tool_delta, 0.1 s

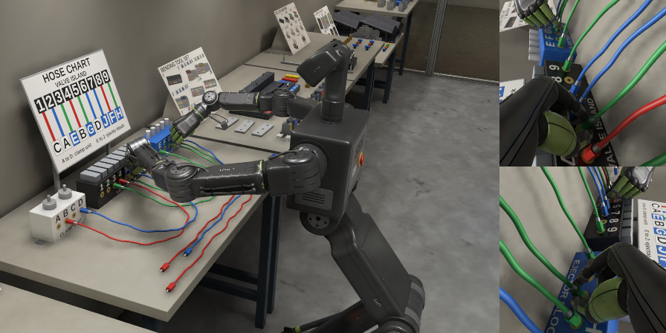R -248 904 2081, -56 81 20, -38 -3 -92, 1, tips 14 35 124, 21 57 125, 7 45 62, -10 43 56, -22 42 51. L -363 905 1787, -52 83 21, -32 4 -95, 1, tips 12 -36 123, 17 -59 125, 7 -45 63, -10 -43 56, -22 -42 51. Base. Camera 1804, 2 43 90, 100 -5 0

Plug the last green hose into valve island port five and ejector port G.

R504503499500500500499t502521492i498481491m500500500r500500500l501499500 L498500501500500500499t502482493i502518493m500500500r500500500l500500500 B500500500
